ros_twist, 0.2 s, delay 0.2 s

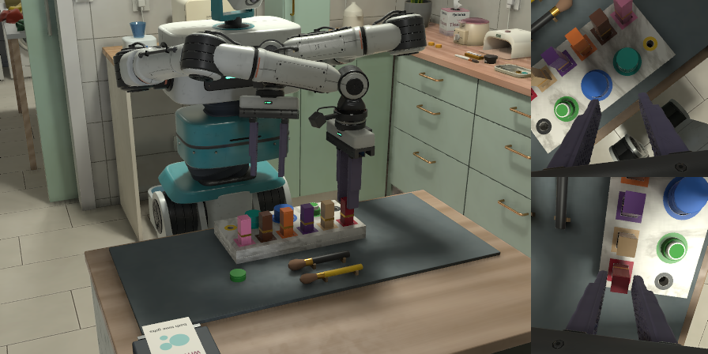R 446 120 94, 0 1 -100, -100 0 0, 33. L 317 -15 133, 27 -16 -95, -50 -86 0, 51. Base. Camera 1631 -549 698, -86 35 -38, 38 93 -1

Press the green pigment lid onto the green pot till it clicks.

right_twist: {linear: {x: 0.115, y: -0.160, z: 0.055}, angular: {x: 0.34, y: 0.01, z: -0.04}}
right_gripper: {position: 0.033}
left_twist: {linear: {x: 0.053, y: -0.039, z: 0.001}, angular: {x: 0.00, y: 0.00, z: 0.00}}
left_gripper: {position: 0.051}
cmd_vel: {linear: {x: 0.000, y: 0.000}, angular: {z: 0.00}}
